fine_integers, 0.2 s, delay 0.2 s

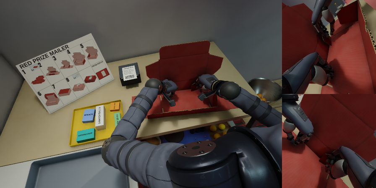R 533 -60 53, 34 1 -94, 94 3 34, 6, tips 16 40 121, 20 61 124, 4 62 124, -13 63 121, -28 65 110. L 571 92 18, 23 2 -97, -38 92 -7, 0, tips 14 -35 123, 20 -48 125, 4 -48 124, -13 -47 121, -26 -48 109. Base. Camera 7 307 739, 66 -8 -75, -26 -96 -13
53318,-6016,5273,20057,20635,3589,631,1588,4021,12125,2044,6060,12386,424,6243,12393,-1262,6296,12127,-2759,6504,10960,57071,9245,1795,-5737,28532,-325,0,1421,-3474,12338,2045,-4781,12479,443,-4838,12396,-1269,-4685,12113,-2587,-4785,10889,0,0,0

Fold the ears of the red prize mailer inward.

53855,-6212,4816,19994,20675,3632,23,1597,4395,12033,2042,5716,12282,426,5975,12377,-1264,6316,12129,-2761,6529,10960,57377,9269,1563,-5738,28534,-321,0,1657,-4511,12070,2005,-4052,12197,446,-4762,12361,-1195,-4511,12091,-2778,-4862,10918,3,2,0
